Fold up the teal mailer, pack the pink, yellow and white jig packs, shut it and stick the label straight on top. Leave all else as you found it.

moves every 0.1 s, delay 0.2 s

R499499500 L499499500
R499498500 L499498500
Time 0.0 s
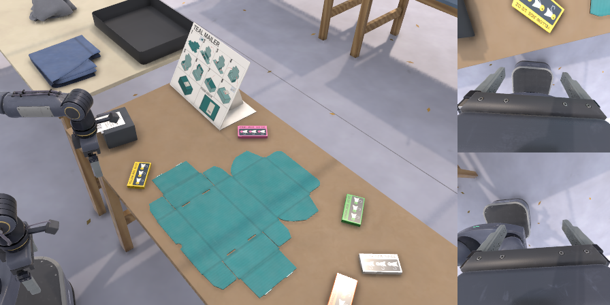C545 R381739388500600500535500406110e307687362 L397743485500600500535500406110e321695497

R499495500e501496500 L499495500e500496500
R499491501e500491500 L499491500e500491500
R499486501e500486500 L499487501e500486500
R499483500e500483500 L499483501e500483500
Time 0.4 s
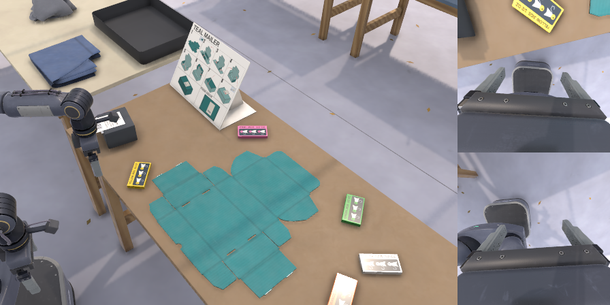C545 R381738388500600500535500406110e307687362 L397742484500600500535500406110e321695497

R499479500e500480500 L499479500e500480500
R499475500e500478500 L499475500e501478500
R499471501e501477500 L499471500e501478499
R499473501e501478500 L499473500e501478500
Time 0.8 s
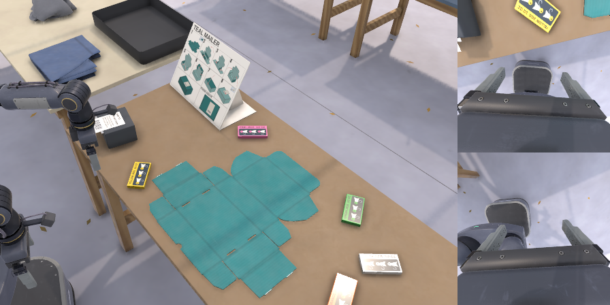C545 R381730388500600500535500406110e307680362 L397734485500600500535500406110e321688497

R499477500e500478500 L499477500e500478500
R498478500e500478500 L499478501e500478500
R498477500e500478500 L498477501e500478500
R499478500e500478500 L498478500e500479500
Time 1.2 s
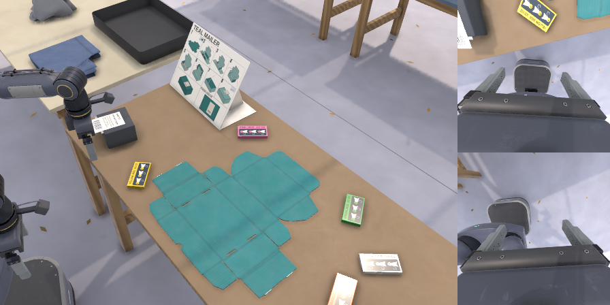C545 R381719388500600500535500406110e307670362 L398724485500600500535500406110e321678496

R499478500e501478500 L499478500e500479500
R499477501e501478500 L499476500e501478500
R499478501e500478500 L499478500e500479500
R499476500e500478501 L499477501e500478500
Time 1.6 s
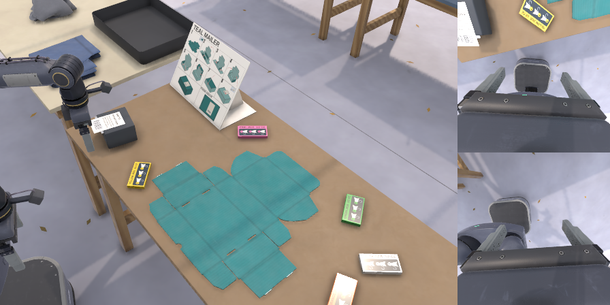C545 R381710388500600500535500406110e307661362 L397715485500600500535500406110e321669496

R499477500e500478500 L499478501e500478500
R499479500e500479500 L499479500e500479500
R499478500e500479500 L499478500e500479500
R498478500e500479500 L498478500e500479500
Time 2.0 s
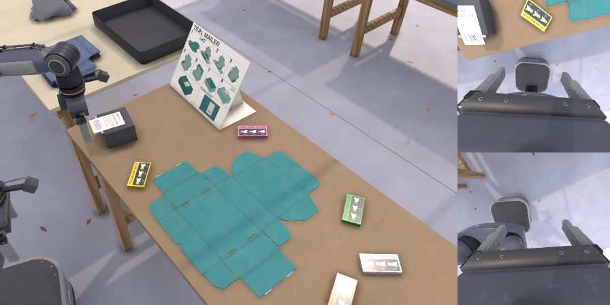C545 R381701388500600500535500406110e307652362 L397705485500600500535500406110e321660496

R498479501e500479500 L498479500e500479500
R498478501e500479500 L499478500e500479500
R499479501e501478500 L499478501e501479500
R499478500e501478500 L499478501e500478500
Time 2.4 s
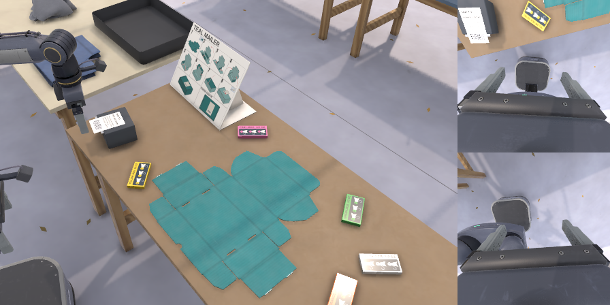C545 R380692388500600500535500406110e307643362 L397697484500600500535500406110e321651496

R499477500e501478500 L499477501e500478500
R499477500e500478500 L498477500e500479500
R499478500e500478500 L498478500e500479501
R498479501e500479500 L499479500e500479501
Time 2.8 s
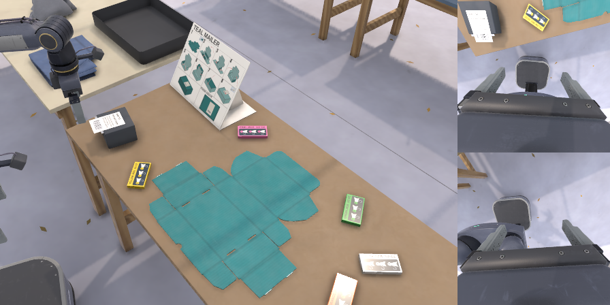C545 R381683388500600500535500406110e307634362 L398687485500600500535500406110e321642496

R498477501e500478500 L499477501e501478500
R499477500e500478500 L499478501e500478500
R499477500e501478500 L498477500e500478500
R499479500e501478500 L498479500e500478500
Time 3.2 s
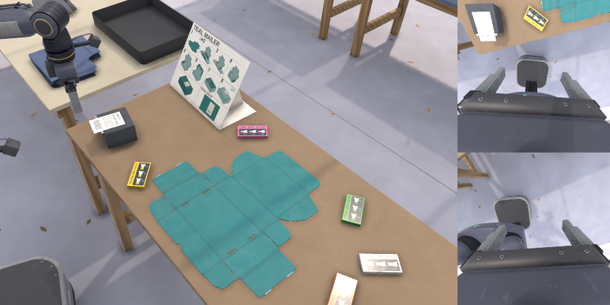C545 R381674388500600500535500406110e307625362 L398678485500600500535500406110e321633497

R498481501e500478500 L499481500e500478500
R498485501e500480500 L499485501e500480501
R499490500e500486501 L498490501e500487501
R499494500e500494501 L498494500e500494500
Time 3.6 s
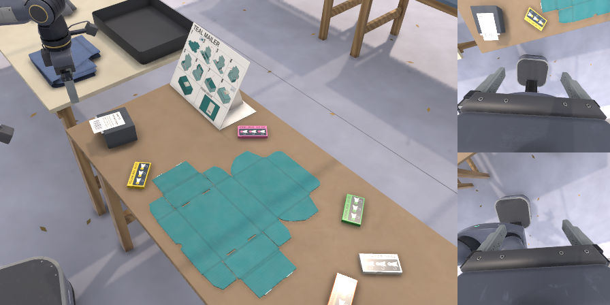C545 R381666388500600500535500406110e307616362 L398670484500600500535500406110e321624497

hold
L499498500
hold
hold
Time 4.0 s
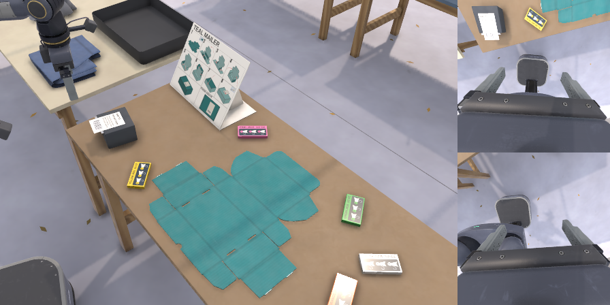C545 R381664388500600500535500406110e307612362 L397669484500600500535500406110e321620497

hold
B503497501
B507491504
B512484507
B517478509
B522472511
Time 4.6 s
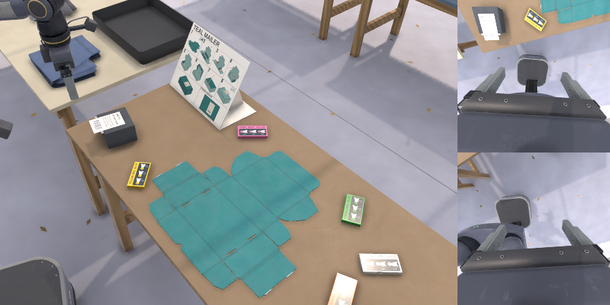C545 R382664388500600500536500407110e309612361 L398668484500600500536500407110e322620496

B526466514
B530461517
B534458518
B537454520
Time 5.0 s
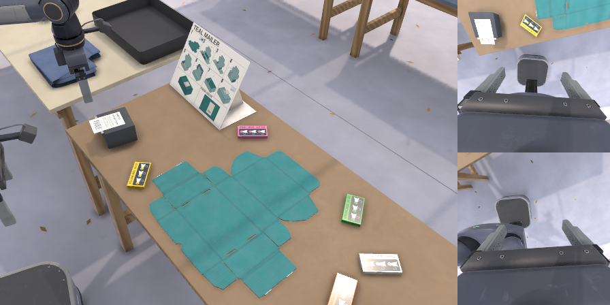C545 R396664384500600500539500408110e323612355 L409669481500600500539500408110e332620490

B541449522
B543446523
B545444524
B546443524
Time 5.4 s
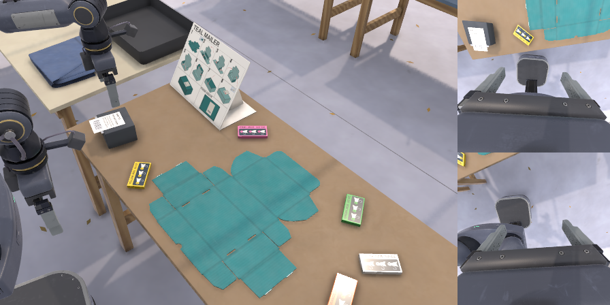C545 R419664378500600500544500410110e349612345 L427669476500600500544500410110e350620481

B546442524
B547441525
B547441526
B546443525
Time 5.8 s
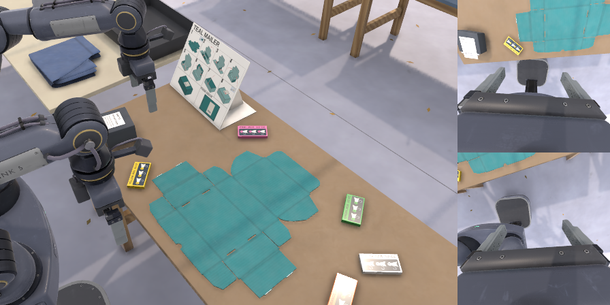C545 R449664373500600500550500413110e381612335 L450669471500600500550500413110e373620470

B544445523
B543446523
B539451521
B537454520
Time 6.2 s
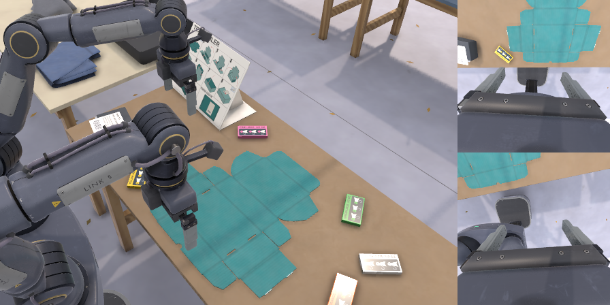C545 R480664370500600500556500417110e414612327 L474668468500600500556500417110e396620462

B534457518
B530462516
B526467514
B521473511
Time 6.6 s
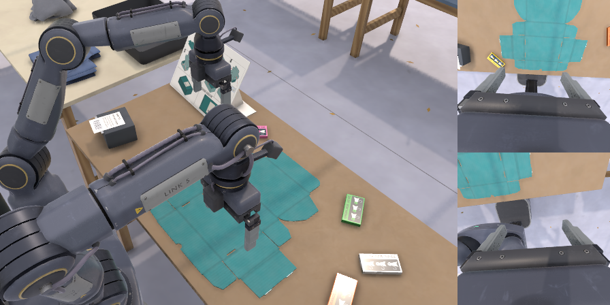C545 R505664369500600500561500421110e442612323 L493669466500600500561500421110e416620456

B516479509
R497499500 B512485506
B507492503
hold
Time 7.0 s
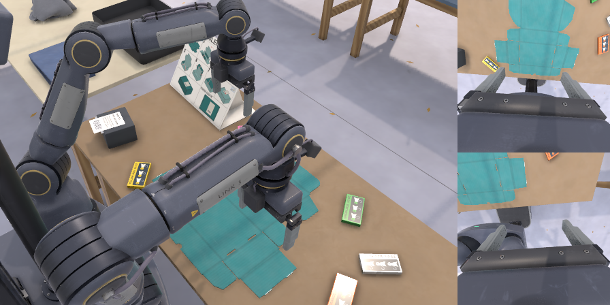C545 R520664369500600500563500423110e458612321 L505669466500600500563500423110e428620453

hold
hold
hold
hold
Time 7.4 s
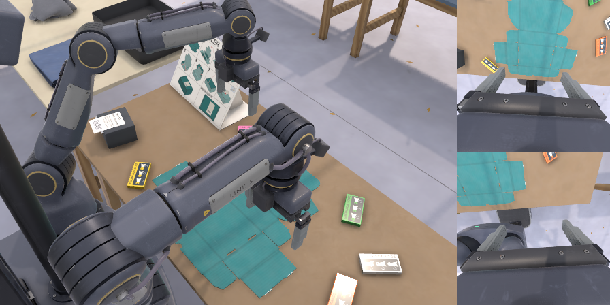C545 R522664369500600500564500423110e461612320 L506668466500600500564500423110e430620452

hold
hold
R506518519500500500497 L500523513500500500495
R515538538 L503547526499500499491
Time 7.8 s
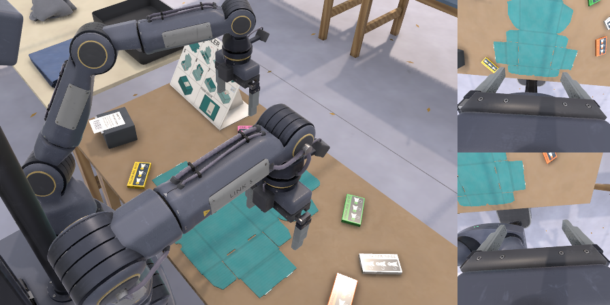C545 R522664369500600500564500423110e461612321 L507669466500600500564500423110e430620452

R520548549500500500493 L505560534
R520548549501500500492 L505559534499500499486
R518547547 L503557532
R518548547501500500497 L503557532500500499496
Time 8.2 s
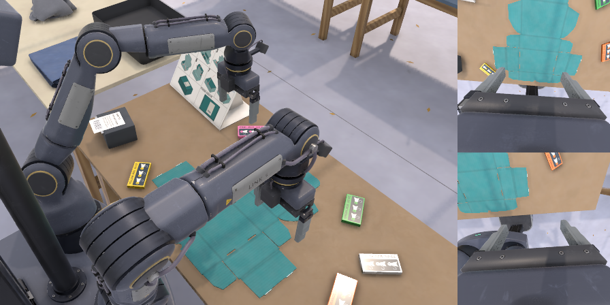C545 R528677382499600500564500423103e472612328 L508684475500600499564499423103e432623457

R519547548 L504557532500500499500
R519547548502500500496 L504557532500500499495
R519547547 L504557531
R519548548502500500497 L504559532499500499495
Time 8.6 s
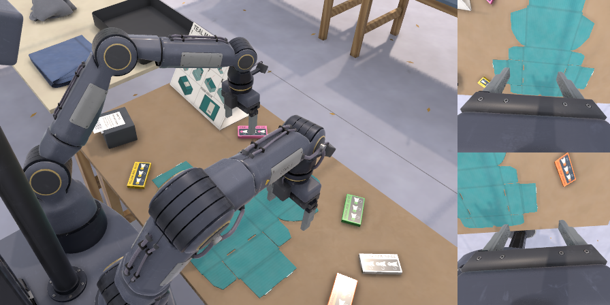C545 R536697401498600500564501423096e491615342 L511709488501600498564498423092e438631465

R520547548 L504557532
R519547548501500499496 L504557532500500498496
R520548548501500499500 L504558532500500498500
R520547548501500499497 L504554530
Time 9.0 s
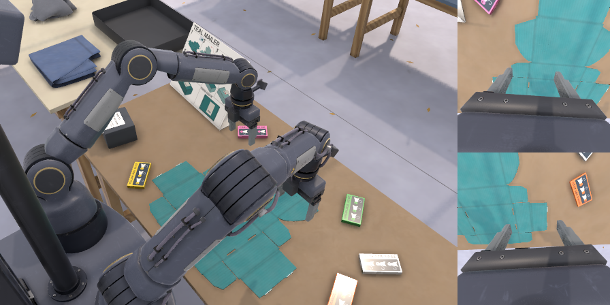C545 R544717421497600501564503423089e507625360 L513733502501600497564497423082e445645474

R520547547 L502534519
R520548548501500500496
R520546546502500500500
R518544545
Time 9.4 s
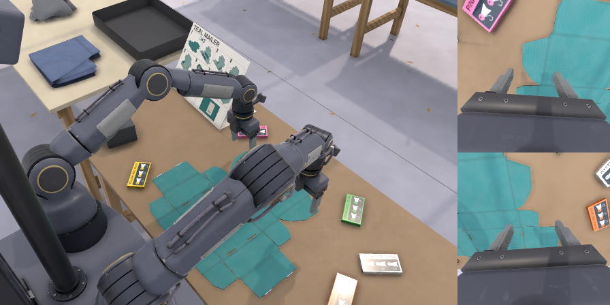C545 R553737441498600502564503423082e517642380 L514755513503600496564495423078e450662481

R511527528
R504511512
hold
L499499499
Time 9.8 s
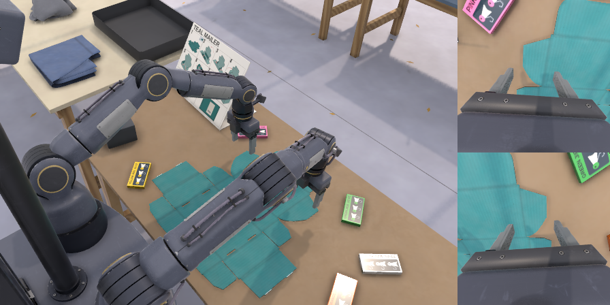C545 R560754458497600502564504423078e521664396 L515755513503600497564496423078e450662481

hold
hold
hold
R499498499
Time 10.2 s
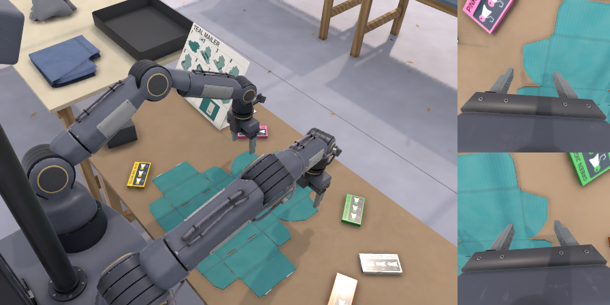C545 R560754458497600503564504423078e521664396 L515754513503600497564496423078e450662481

hold
hold
hold
R500514499 L499513498
R500528498 L500527497
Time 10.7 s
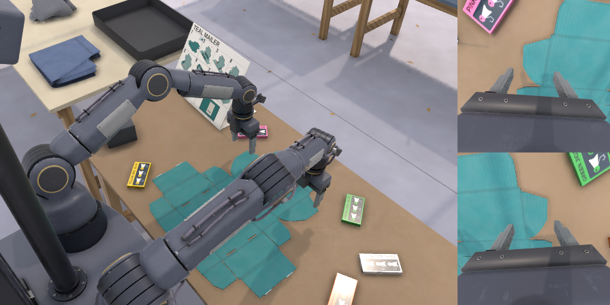C545 R560754458497600503564504423078e521664396 L515754513503600497564496423078e450662481

R500537497 L500536497
R501534497 L500533497
R500524497 L499524498
R499514498 L499514498500499500500
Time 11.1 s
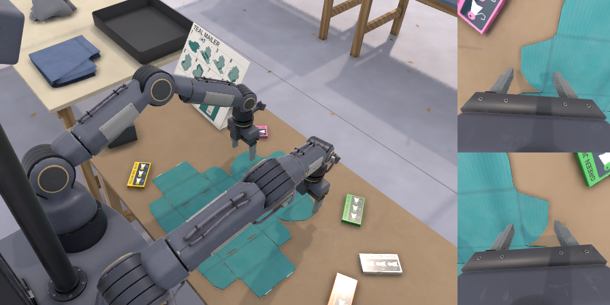C545 R560764458497600503564504423078e522670398 L515764513503600497564496423078e452668481

R499508499 L498508499
R499508499 L499507499500500500500
L499505500
hold
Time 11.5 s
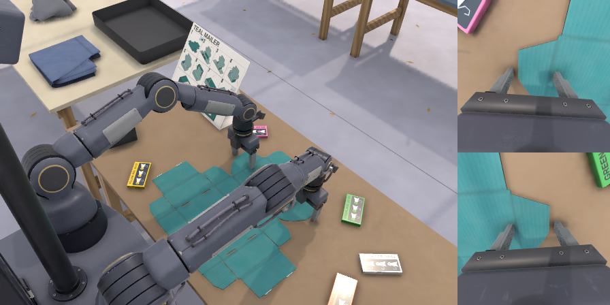C545 R561771457497600503564504423078e523675399 L515771512503600497564496424078e453672482

hold
R497503502 L501502497
R495501505 L504500495
R493500507 L506499492
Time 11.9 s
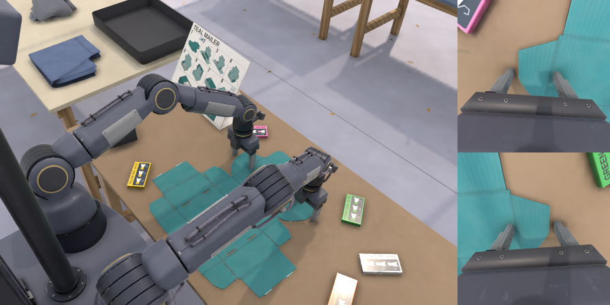C545 R561771457498600503564503423078e522675399 L515772512502600497564497423078e454673481

R492500508 L506500491
R494500505497500498500 L503499493503500502500
R495498503494500495500 L502497495506500505500
R495496503492500493500 L502495495508500507500
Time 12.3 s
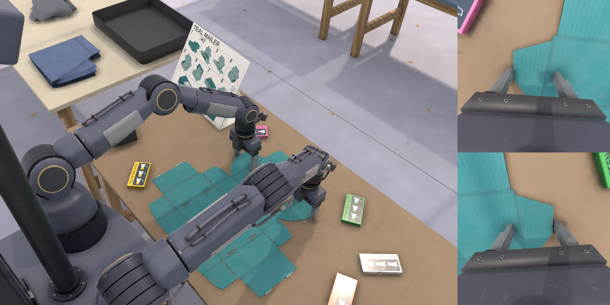C545 R559771459498600503564503423078e521675400 L516772511502600497564497423079e455673480

R494494504492500493500 L503493494508501507500
R492487506495499496500 L505486491505501504500
R491483507 L505482491501500500500
R499494499508500506500 L499494499493500494500
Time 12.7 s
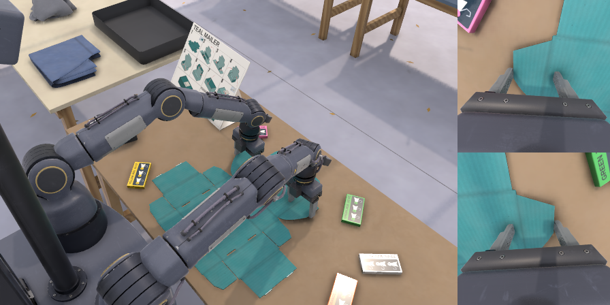C545 R559770459507599491563489423079e517675406 L517770510493599508564511424079e459673474

R506512490515500512500 L491512508485500488500
R503513494517500515500 L495513504482500486500
R494498506517500513500 L504498494485500485500
R490482513518501506500e515490472 L510482489491499483500
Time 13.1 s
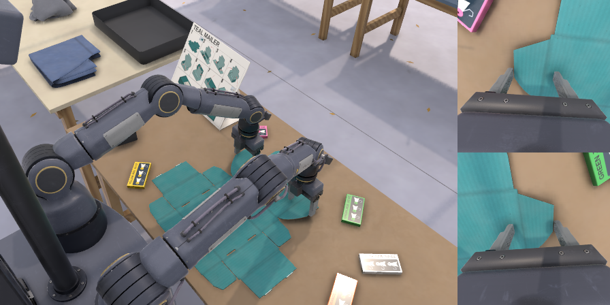C545 R560769459501600499564499423078e520673402 L516769511499600501564502423078e456671478

R491474513521503501500e513478467 L511473489495497480500
R485468520525504500500 L518468482495496475500
R479469528527505501500 L524469475494495473500
R478480530526506503500 L525481474492494475500
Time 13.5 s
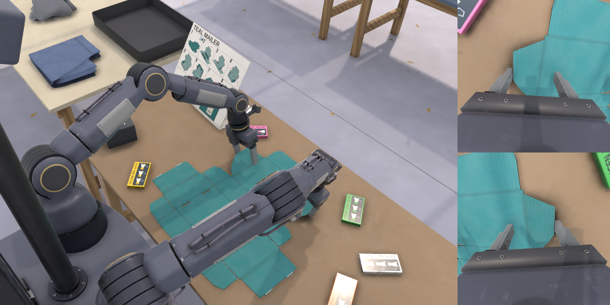C545 R559764461492597524562524425079e527669389 L518764510522597487563476426080e445665487

R480493527524506505500 L523493476491494478500
R483507522520505505500 L519507479492495482500
R487514516515504504500 L514514485494495485500
R492516510510503504500 L508516490495497490500
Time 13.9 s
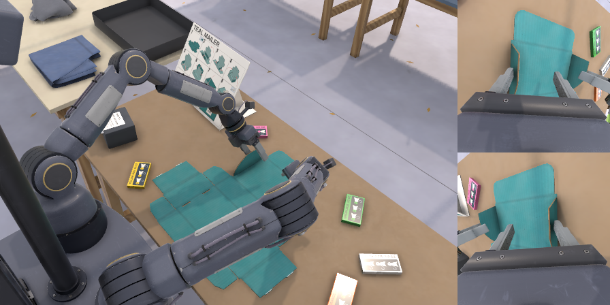C545 R551756472492582557555551434078e531665377 L527756500554582482555449434078e435661494

R495516505506501503500 L503516495495499494500
R498512501503500502500 L501512497
R499506499500500501500 L499506499500500501500
R499497497492498497500 L497497500505502508500
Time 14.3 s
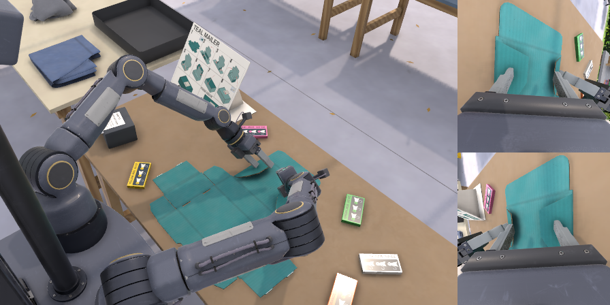C545 R547761477491572569550563441078e535676374 L532761496567572479549436441078e431672500

R502490492483496493500 L493489503509504515500
R511487481477495491500 L483486515512505521500
R517489469474495491500 L472489522514505524500
R506498454473496493500 L455498514513504525500
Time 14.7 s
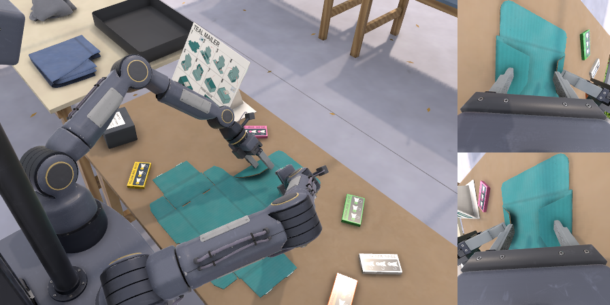C545 R548761476493579561553555436078e532669379 L531761496559579481554445436078e436665495

R489505442474496495500 L441506499509504525500
R479511434476497498500 L431510492506503523500
R479513435479498499500 L432513491504502520500
R481521442484499501500e497493498 L440521492503501516500
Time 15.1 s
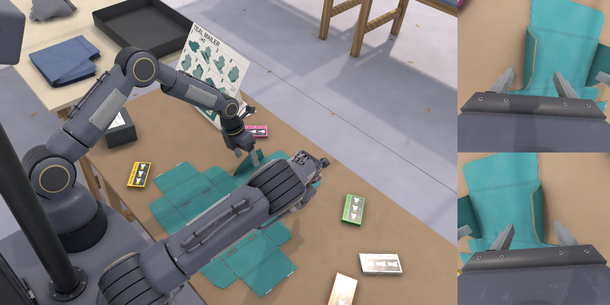C545 R549760459498596529562524425078e523655386 L515760501528596493562476426078e442652483

R484527452488499501500e502502500 L449527494501501513500
R491523470492499501500 L470522496500501508500
R495512490 L489512498
R494505503 L502505494
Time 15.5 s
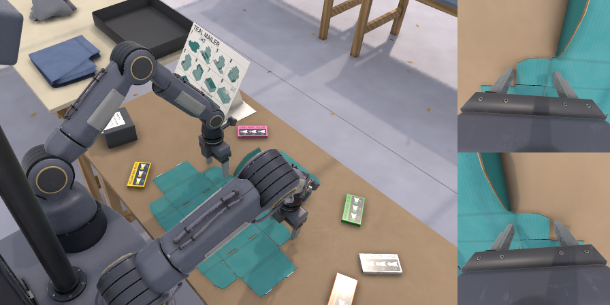C545 R542768436498600506563506423078e520650385 L490768497506600496564493424078e442648479

R491502509 L507502490
R491501510 L508500489
R492501508 L505500492501500501500
R494499506497500497500 L503499495504500503500
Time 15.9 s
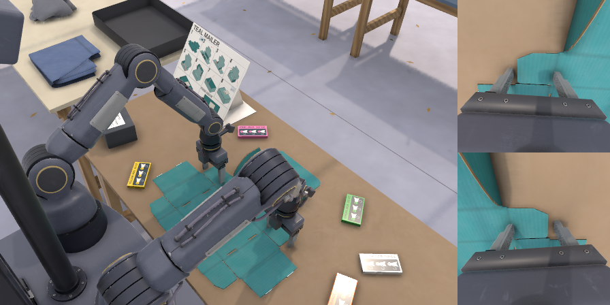C545 R540771435497600503564504423078e520652388 L489771495503600496564495423078e445650478

R496497504494500494500 L502497497507500505500
R496495504492500493500 L503494496508500506500
R495492505492500494500 L503491495508500507500
R492484507495499496500 L506483492505500504500
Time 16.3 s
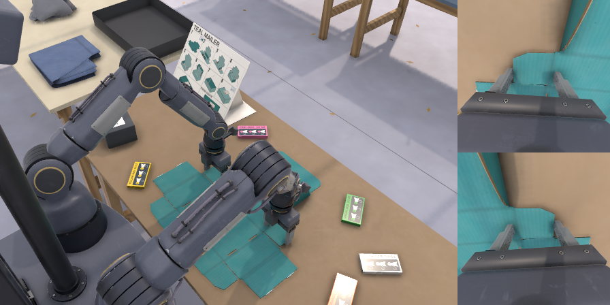C545 R539771436502600497564497423079e516651393 L490771494498600502564503423079e449649473

R491480508500499500500 L507480491501500500500
R499496499509499507500 L499496500492500492500
R507516489516500514500 L490516510484501487500
R504515494519500516500 L494516506481500484500
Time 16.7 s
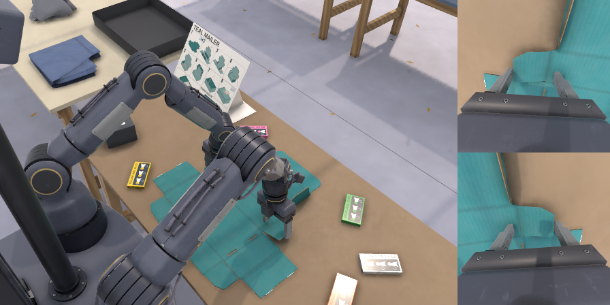C545 R537765438509599489563486424079e510647398 L492765493491599510564514424079e452646464

R496499505519500515500 L504498495482500484500
R489480512518500514500 L509479487483500485500
R488469513516500513500 L510469486484500487500
R480467522516500513500 L518468476484500487500
